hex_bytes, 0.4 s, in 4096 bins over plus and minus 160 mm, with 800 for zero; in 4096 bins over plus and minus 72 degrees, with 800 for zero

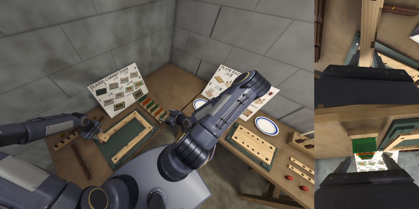R 62 679 392, -58 58 57, -70 0 -71, 98. L -401 708 251, 1 100 0, 40 0 92, 40. Base. Camera 768, 0 81 58, 100 0 0

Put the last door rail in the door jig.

8227E67E67FE7F97FB1C933661F8C77FD8039F5B84800800800
